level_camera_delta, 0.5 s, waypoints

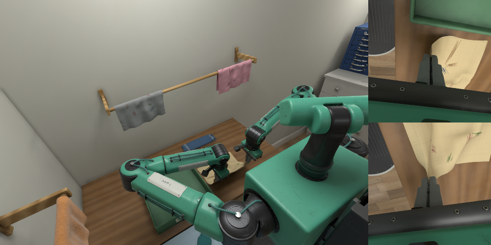R 252 821 690, -6 99 11, -46 -13 88, 2. L 68 822 590, -5 99 12, -46 -13 88, 2. Base. Camera 1730, -8 60 80, 99 13 0

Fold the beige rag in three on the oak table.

R516541470490500495501 L516541470490500494502 B500500500
